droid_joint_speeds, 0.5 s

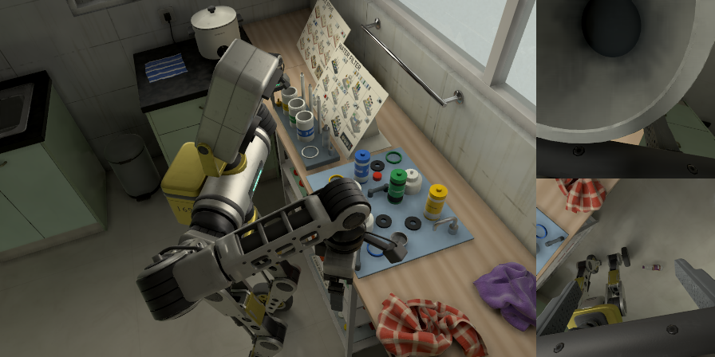R joints -16 138 44 92 -42 102 -146, 368 -269 479, 0 0 -100, 0 -100 0, 110. L joints 111 123 -119 39 -89 74 -136, -58 760 49, 0 0 -100, -82 -57 -1, 38. Torso joints 446. Base. Camera 412 -639 1158, -26 63 -74, 96 26 -12

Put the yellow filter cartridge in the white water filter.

[0.00, 0.00, 0.00, -0.01, 0.00, 0.00, 0.00, 0.00, -0.52, 0.12, 0.60, 0.40, 0.01, 0.28, 0.20, 0.65, -0.002, 0.000, 0.000, 0.000]
